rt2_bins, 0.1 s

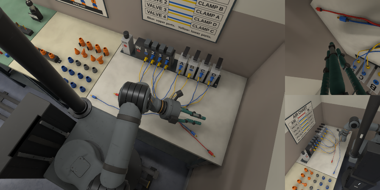R 402 398 107, 87 26 -43, -41 -12 -90, 27. Base. Camera 304 59 979, -22 35 -91, 90 43 -5

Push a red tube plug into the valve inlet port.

0 133 114 125 127 127 114 202 128 128 128
